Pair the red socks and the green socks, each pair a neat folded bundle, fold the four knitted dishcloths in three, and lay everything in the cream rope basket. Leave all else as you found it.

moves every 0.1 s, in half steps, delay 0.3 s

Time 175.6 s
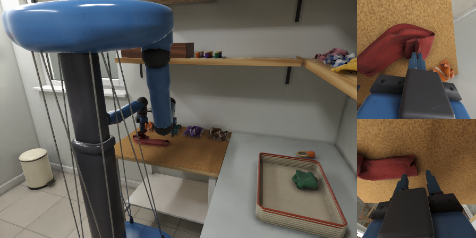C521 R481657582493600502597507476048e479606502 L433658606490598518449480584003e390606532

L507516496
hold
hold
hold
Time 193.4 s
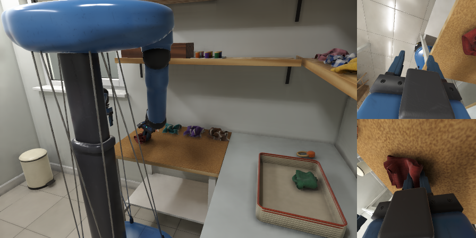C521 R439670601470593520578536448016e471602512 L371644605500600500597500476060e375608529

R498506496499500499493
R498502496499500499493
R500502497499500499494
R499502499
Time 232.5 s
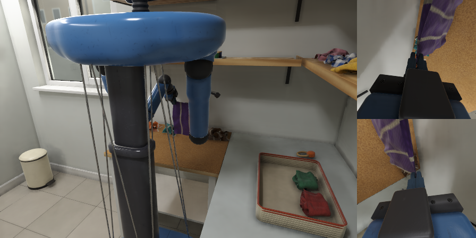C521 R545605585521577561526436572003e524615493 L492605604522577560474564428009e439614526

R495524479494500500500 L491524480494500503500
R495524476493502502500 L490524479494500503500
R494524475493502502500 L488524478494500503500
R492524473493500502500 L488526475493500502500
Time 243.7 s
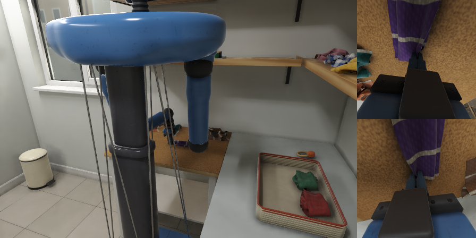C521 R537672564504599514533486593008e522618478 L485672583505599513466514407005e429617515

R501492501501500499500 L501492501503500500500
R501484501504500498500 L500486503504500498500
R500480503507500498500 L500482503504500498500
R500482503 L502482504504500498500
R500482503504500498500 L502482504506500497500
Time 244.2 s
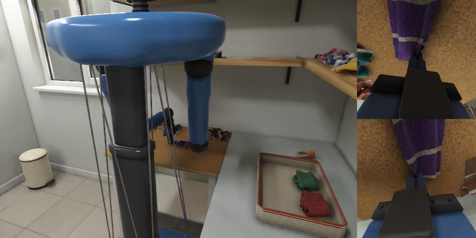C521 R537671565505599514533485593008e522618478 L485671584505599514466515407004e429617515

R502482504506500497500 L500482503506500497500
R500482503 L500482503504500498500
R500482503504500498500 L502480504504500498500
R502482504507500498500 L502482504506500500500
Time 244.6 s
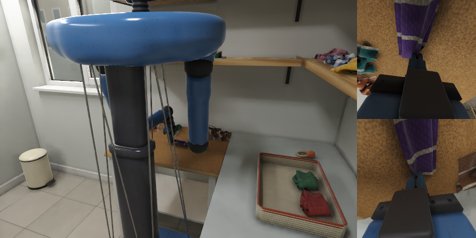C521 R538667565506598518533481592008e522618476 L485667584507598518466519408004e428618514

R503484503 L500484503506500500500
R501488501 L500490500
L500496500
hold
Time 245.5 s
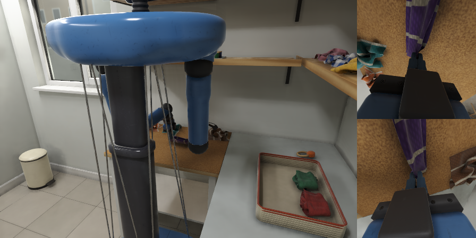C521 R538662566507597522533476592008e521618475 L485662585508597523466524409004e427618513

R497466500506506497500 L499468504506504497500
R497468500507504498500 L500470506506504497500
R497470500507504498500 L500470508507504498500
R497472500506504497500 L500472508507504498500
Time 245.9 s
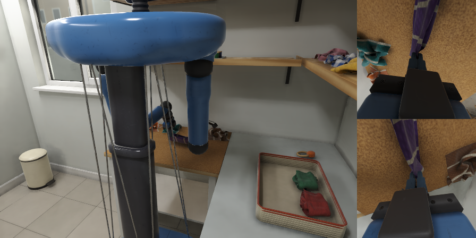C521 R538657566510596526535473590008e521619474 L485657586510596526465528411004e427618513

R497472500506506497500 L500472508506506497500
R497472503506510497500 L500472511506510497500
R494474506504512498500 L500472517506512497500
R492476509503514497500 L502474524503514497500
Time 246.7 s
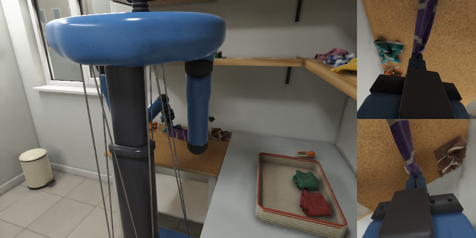C521 R536644567517593532544464582008e521619474 L485644591518593532456536418004e428618514

R486478520503514497500 L504478548503516497500
R485478524504514498500 L504478554504514496500
R485478524504514498500 L506478558506514497500
R482480525503514497500 L506480561504514498500
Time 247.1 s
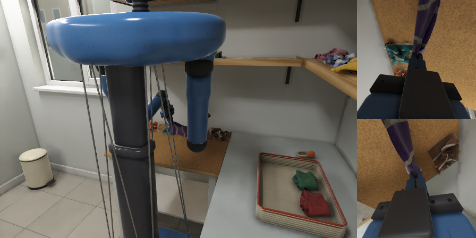C521 R534640570522592532552461576008e520618479 L486640598522592532449539424004e431616521

R482482525503514497500 L506482558504514498500
R491488516 L504488537
R499496504501502499500 L500494511501502499500
hold
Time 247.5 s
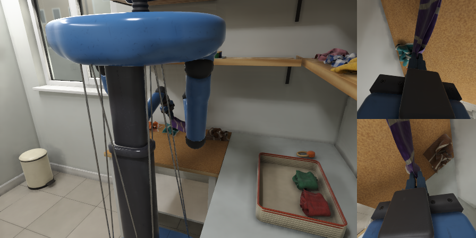C521 R530634576528591532560458568008e519617486 L488635612528591532440542432004e434613530

R499498499501500501500 L500498497
hold
R500500500
hold
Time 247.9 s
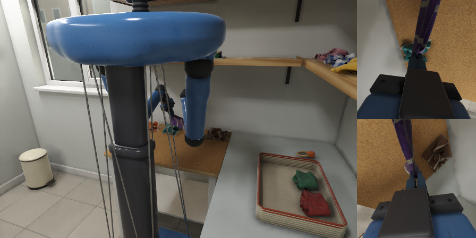C521 R529633579530590532562456566008e518616489 L488633617530590532438544435004e435612534

hold
hold
R501500499
hold
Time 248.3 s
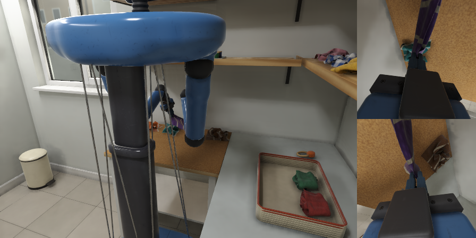C521 R529633578529590532562456565008e518616488 L488633617530590532438544435004e435612534

hold
hold
hold
B500500498
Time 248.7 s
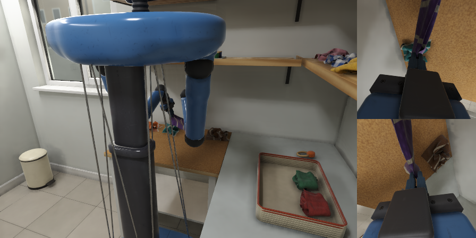C521 R529633578529590532562456565008e518616488 L488633617530590532438544435004e435612534

B500499492
B500498484
B500496476
B500495467
R501500499 B500494459
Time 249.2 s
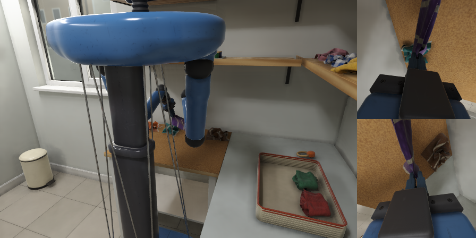C521 R531633577530590532563456564008e519616488 L491633617531590531437544436004e436612534

B500493452
B501491445
B501490439
B500490434
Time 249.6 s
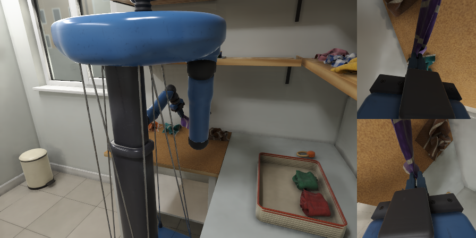C521 R545633568533590528570456557008e522616482 L509633612534590528430544443004e445612536

B499489429
B500488425
B500488423
B500488421
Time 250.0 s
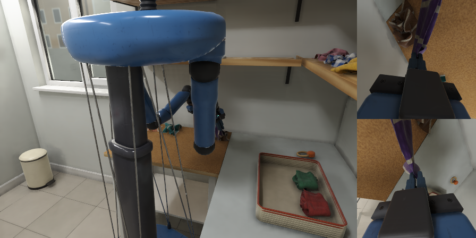C521 R567633549538590521579457543008e528616469 L541633599539590520421544458004e462612536

R500500500 B500488420
B500488420
B500488421
B500488422
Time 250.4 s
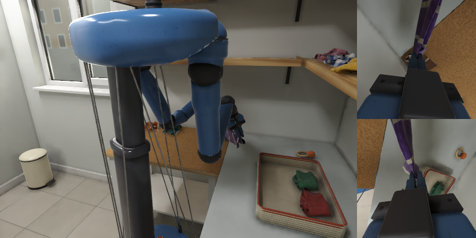C521 R589633519542590512587456522008e532616451 L575633574543590511413544478004e483612533

B500488424
B500489428
B500490434
B500490438
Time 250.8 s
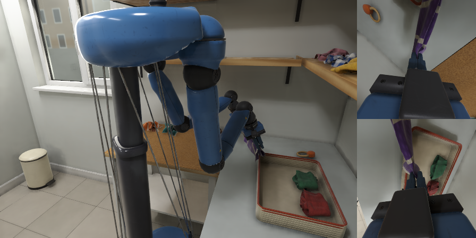C521 R603633485543590501590457500008e531616433 L603633542544590500410544500004e503612524

B501491444
B501492451
B500494458
B500495465
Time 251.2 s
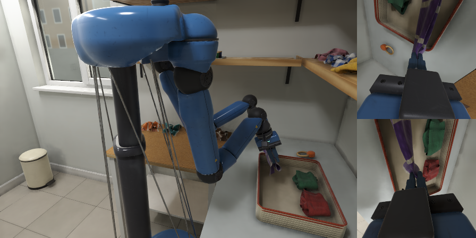C521 R608633455543590492588457482008e526616418 L619633510543590491412544518004e519612512

B500496473
B500497482
B500499491
hold
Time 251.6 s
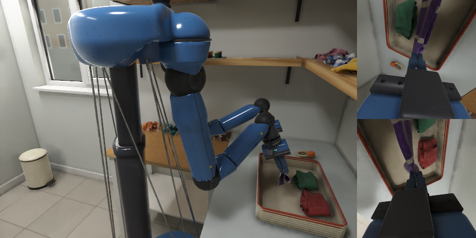C521 R608633438542590488586457473008e522616409 L625633492542590487414544528004e527612503

hold
hold
hold
hold
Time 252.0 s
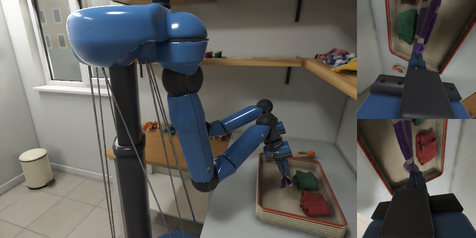C521 R608633433541590486585456470008e521616406 L627633486541590485416544531004e529612501

R514514494500500503500 L513514493501500501500
R527528489502500504500 L527528489502500504500
R529532489502500504500 L529532489502500504500
R525530491502500504500 L527530489502500504500
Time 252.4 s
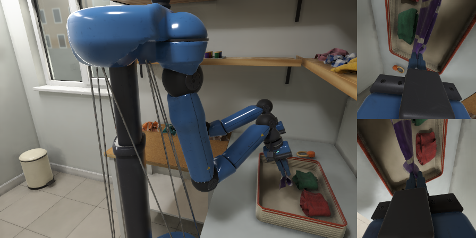C521 R608633433541590486585456470008e521616406 L627633486541590485416544530004e529612501

R520528491502500504500 L520528491503500506500
R514528494502500504500 L515528493503500506500
R511528497502502504500 L511528494502500504500
R510526496502502504500 L510526496502500504500
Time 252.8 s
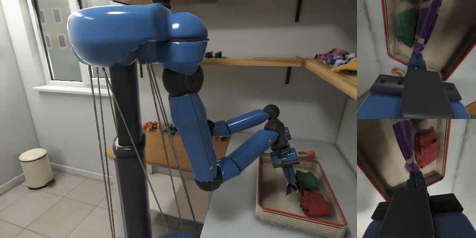C521 R614641430538592487586460469008e524616406 L633641483538592486414540531004e534610500

R506526497503500506500 L507526498502500504500
R503528500503500506500 L503528500502500504500
R499526501502500504500 L497526500502500504500
R493526502500500503500 L493524502
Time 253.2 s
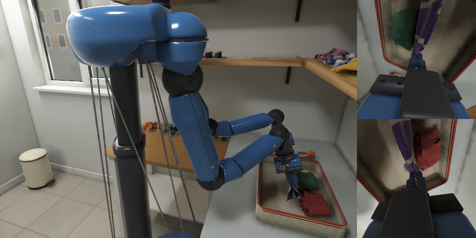C521 R617647429534593488588464468008e526615406 L636647482534593488412536532004e538608499

R486526503500500503500 L487524505501500501500
R483524506 L483524506502500504500
R482522508501500501500 L483524506
R482524508502500504500 L482524508500500503500
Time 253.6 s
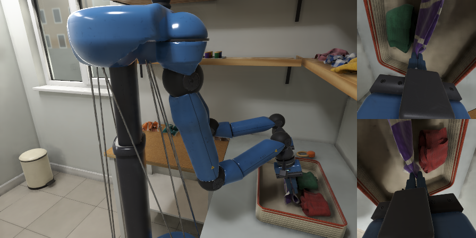C521 R616653430531594489589467468008e526615406 L635653482531594489411533532004e538608499

R480524506502500504500 L480524506502500504500
R480524506503500506500 L480524506503500506500
R479524508503500506500 L478524506503500506500
R479522508503500506500 L478524506503500506500
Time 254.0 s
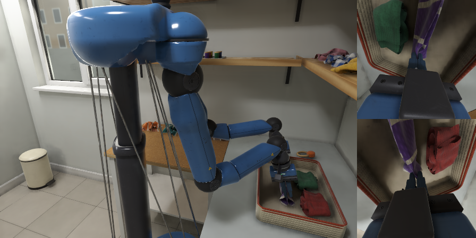C521 R612659431529595489589469467008e523616405 L631659484529595489410531532004e535609499

R479520508503500506500 L479520508503500506500
R480518506502500507500 L482518508502500507500
R485518505502500507500 L485516507
R487514505502500504500 L486514506502500504500
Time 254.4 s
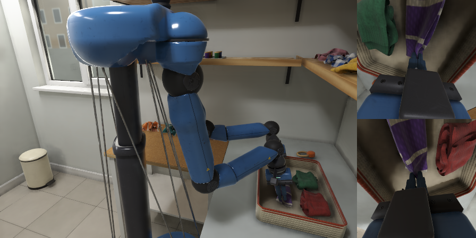C521 R608663433525596491590473467008e521616405 L627664485525596491409527533004e533610499

R487512505502500504500 L487512505503500506500
R487510505503500506500 L489510503503500506500
R490510504503500506500 L489510503502500507500
R492508503502500507500 L490508502502500507500
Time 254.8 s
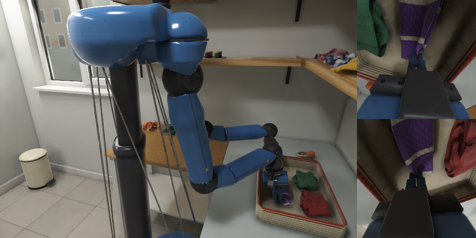C521 R604667434521597492591477466008e520617404 L623667487521597492408523533004e531611500

L496504502
R499500501
hold
hold
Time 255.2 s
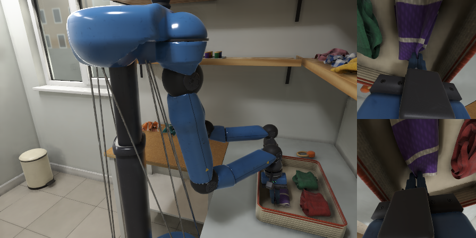C521 R602670435516598494592483466009e520617404 L621669487517598494407518533004e532611500

hold
hold
L499502499
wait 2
L500500500
hold
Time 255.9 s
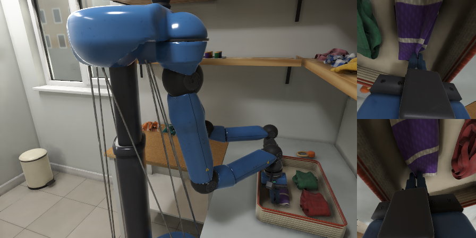C521 R602670435516598494592483466009e520617405 L621670487517598494407518533004e532611500

L500500500500500500504
R500498500501500501500 L500500500501500501500
R497498500502500504506 L499498501503500506510
R497498500503500506500 L497498500502500507500
R499498501503500506514 L497498500502500507512
R497498500502500507500 L497498500503500506500
R494498500 L496498502503500506500
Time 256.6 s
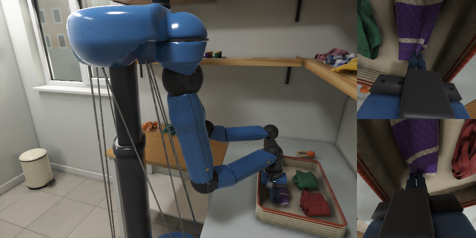C521 R602669435515599495593484466009e521617405 L621670487515599495407516533010e533610499

R492500503502498504500 L492498503
R487500505502498504500 L489498506502500504500
R483498506502500504500 L483500506502500504500
R479498508502500504497 L480498506502500504500
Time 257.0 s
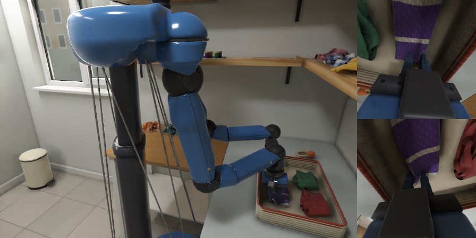C521 R601669435511599496593489466023e522616405 L620669488510599497406511534022e535609499

R479500508502500504509 L479498508502500504500
R482500508502500504490 L482498508502500504500
R486498506503500506500 L485500505502500504500
R489498503502500504510 L489498503502500504503
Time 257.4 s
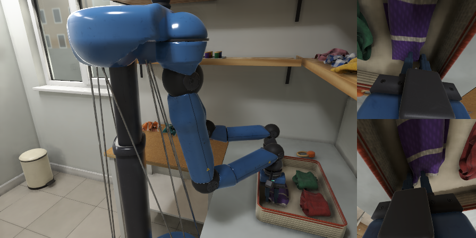C521 R598669437507600498594492466023e521617405 L617669489507600498406507534022e533610499

R496492502500500503503 L496492502
R500484500500500500515 L500484500500500500506
R504474498500500497500 L503476500500500497500
R504468498498500496504 L503468497498500496508
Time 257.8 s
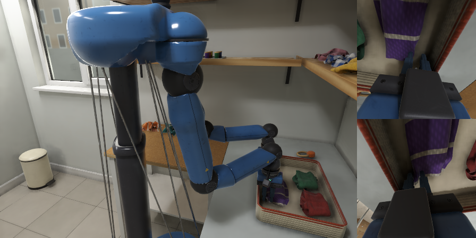C521 R594669438504600499594496466013e520617404 L613669490504600499406504534022e531611500

R504464498 L503464497
R504464498499500499508 L504464498499500499508
R506468497498500496500 L507468498498500496500
R506470497498500493508 L508470497498500493508
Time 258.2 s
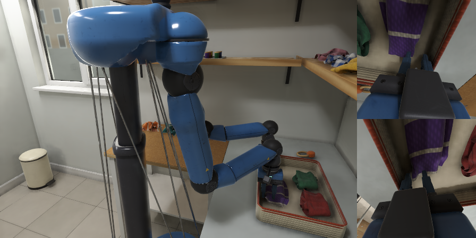C521 R595664438506600498594494466030e520617405 L614664490506600498406506534030e531611500

R508472497496500493500 L508470497497500494500
R510470496496500493508 L510470496497500494508
R513470495498500493500 L513470495498500493500
R513470495498500493508 L513472495498500493508
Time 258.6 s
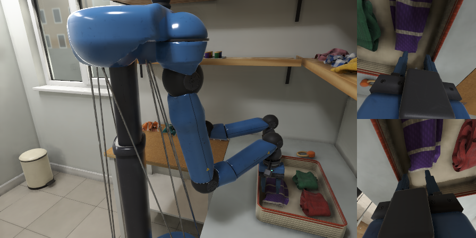C521 R596656437509600497594491466046e521617405 L615657489509600497406509534046e531611500

R514472494497500494500 L515472495497500492500
R517472494497500494508 L517470494496500493508
R518470495498502493500 L517470494497500494500
R517472494498500493500 L517472494498500493500
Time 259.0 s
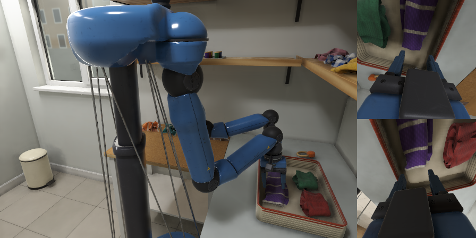C521 R599650436514599495593485467062e522616406 L618650488514599495407515534062e532611500

R510482496498500496500 L510484496
L503494497
hold
R500500500
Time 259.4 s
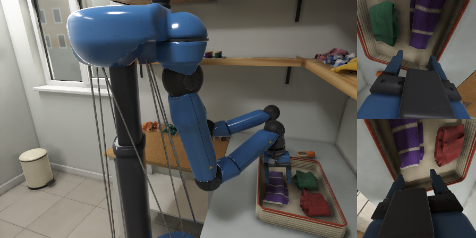C521 R602644435519598494592480467070e524616407 L621644487519598493408520533070e534610499

R499504501500500500490
R493518504500500503500
R486534506502500507479
R483540506503500508500
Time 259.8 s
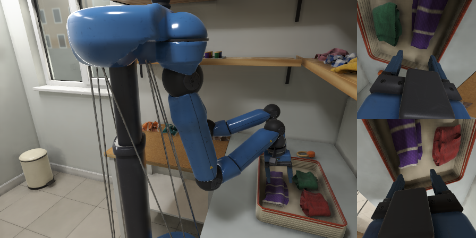C521 R603643435520598493592479466070e524616407 L622643487520598493408521533070e534610499

R485540505503500508471
R486536506503500508500
R487534505503500508490
R489532506503500508500
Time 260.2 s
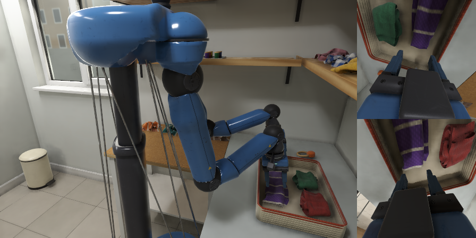C521 R600650436515599495593484466046e523616406 L622643487520598493408521533070e534610499

R490530504503500508489
R492528503503500508500
R492526503506500508491
R496524502504500507500
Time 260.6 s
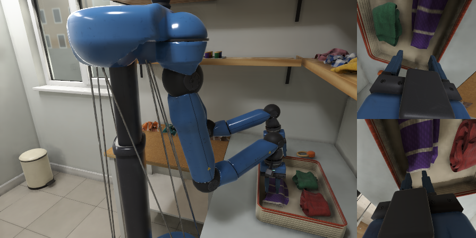C521 R598657437509600496594490466029e522616405 L622643487520598493408521533070e534610499

R497522500503500508500
R499520501
R500520500
R500520500
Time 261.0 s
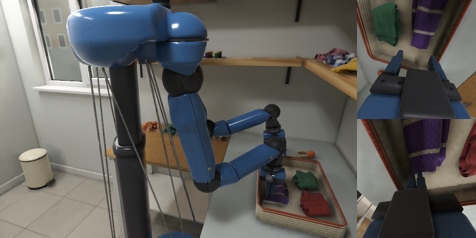C521 R596664438502600500594498466008e522616405 L622643487520598493408521533070e534610499

R500518500
R499514501
R497510500
R499508499
